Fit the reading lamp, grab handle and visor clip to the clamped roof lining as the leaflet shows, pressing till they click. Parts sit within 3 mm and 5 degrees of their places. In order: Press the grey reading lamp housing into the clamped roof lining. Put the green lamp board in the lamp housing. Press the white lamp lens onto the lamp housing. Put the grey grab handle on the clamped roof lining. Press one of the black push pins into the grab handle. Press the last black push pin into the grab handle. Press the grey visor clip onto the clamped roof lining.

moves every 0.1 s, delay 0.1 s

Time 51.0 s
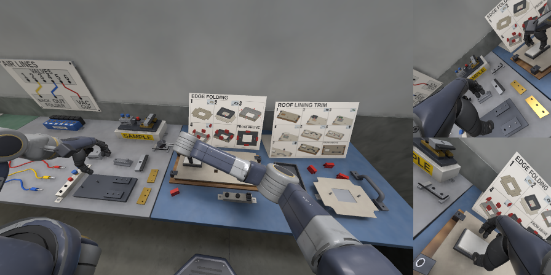C543 R482630356500600500512500599040t515521624i523580625m506573625r490540566l479539559e552595302 L403599324500600500487500401061t515491624i524416625m507416625r490459566l479461559e379590237 E507543

R542476492500509500500t500502500i500493500m500497500r500499500l500500501e526497500
R551489491500511500500i501496501r500500501l500500501e532502496
R555496491499512500500t500503500i500498500m500498500r500500501l501500500
R556499490499512500500t502523492i499487497m499489496r500500498l501501498
R555500490500512499500t500497501i500498500m500500501r501500500l501500500
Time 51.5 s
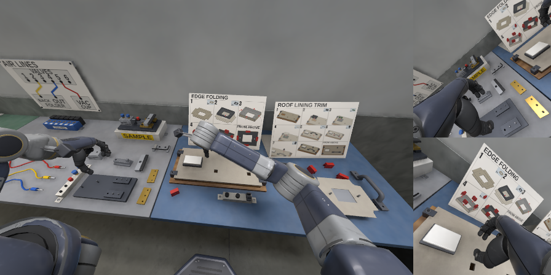C543 R504619352500600500529500596028t515527624i524571626m506569625r490540566l479539560e566595300 L403599324500600500487500401061t515491624i524416625m507416625r490459566l479461559e379590237 E507543

R555501490500512499500r500500501l500500501e532509484
R555501490499512500500r500500501e532507482
R555500490499512500500t499493501e531507480
R555500490500512499500i500501500m500501500e528507479
R555500490500512499500e527507478
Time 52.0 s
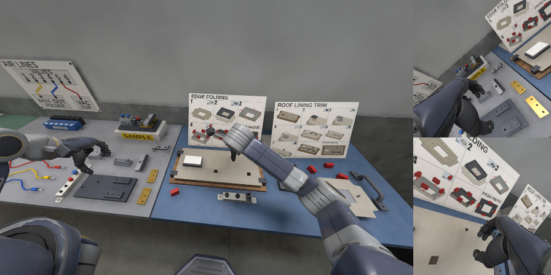C543 R534619347499600500550500587029t515525625i524569626m506569626r490540566l479539560e584601290 L403600325500600500487500401061t515491624i524416625m507416625r490459566l479461559e379590237 E507543

R554500491500512500500e525507476
R554499491500512500500e524505475
R555499490500512500500e522504475
R555500490499512500500e520504475
R554500490499512499500e518503476
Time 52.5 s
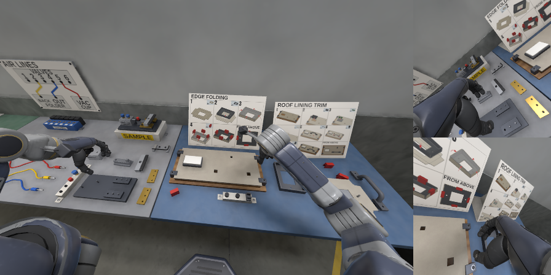C543 R563619342500600500568500573030t515524624i524569626m506569626r490540566l479539560e597605277 L403600325500600500487500401061t515491624i524416625m507416625r490459566l479461559e379590237 E507543

R554500490500511499500e517502475
R554500490500511500500e515501476
R554499491500512500500e513500478
R554499491500512499500e511499480
R554500490500512499500e511498481
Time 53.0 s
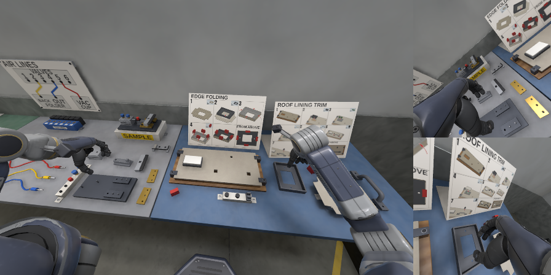C543 R593619338499600500582501557030t515524624i524569626m506569626r490540566l479539560e606606263 L403599325500600500487500401061t515491624i524416625m507416625r490459566l479461559e379590237 E507543

R554500490500512500500e510497483
R554499490501512500500e509496485
R554499491501512499500e508495487
R554500490500512499500e508494490
R554499490500512500500e508492493
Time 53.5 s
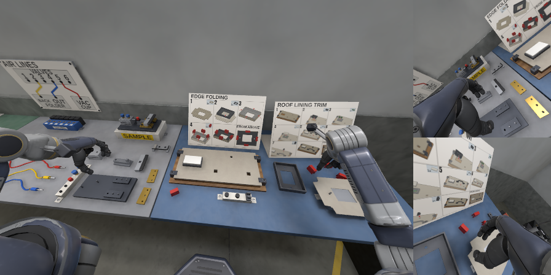C543 R622619333500600500593500537030t515524624i524569626m506569626r490540566l479539560e611604254 L403599325500600500487500401061t515491624i524416625m507416625r490459566l479461559e379590237 E507543

R554499491500512500500e507491495
R554500490500512499500e507490497
R553500490500512499500e507489499
R553500491501511499500e507487502
R552500491501511499500
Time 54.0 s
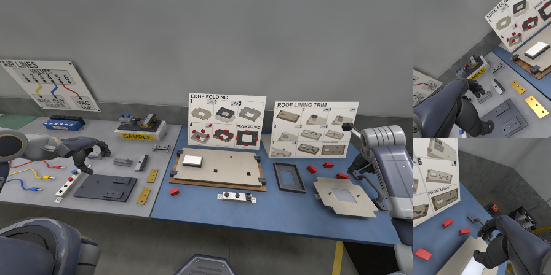C543 R652619328499600499599501515030t515524624i524569626m506569626r490540566l479539560e615598252 L403599325500600500487500401061t515491624i524416625m507416625r490459566l479461559e379590237 E507543

R548502491500511499500
R543505492500510499500
R535511494500508499500
R526517496500506499500
R513520498
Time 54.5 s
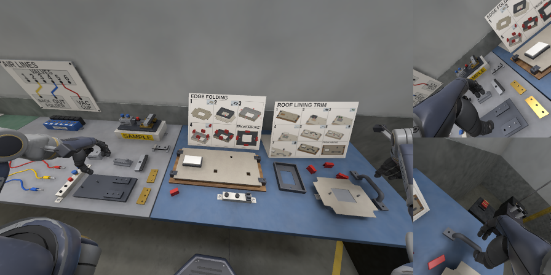C543 R677622323499600499600501496030t515524624i524569626m506569626r490540566l479539560e617592256 L402599325500600500487500401061t515491624i524416625m507416625r490459566l479461559e379590237 E507543

R503518499
R499511499
hold
hold
hold
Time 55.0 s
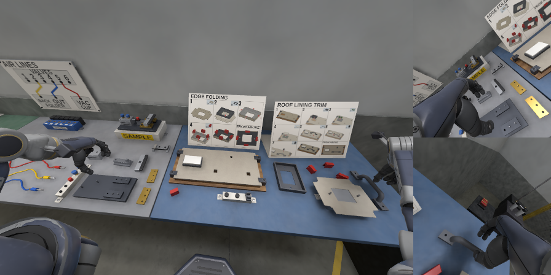C543 R680630323500600499600500493030t515524624i524569626m506569626r490540566l479539560e616594256 L403599325500600500487500401061t515491624i524416625m507416625r490459566l479461559e379590237 E507543

hold
R499500500
hold
hold
R499499499
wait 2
R499508499e500501498
R498515499
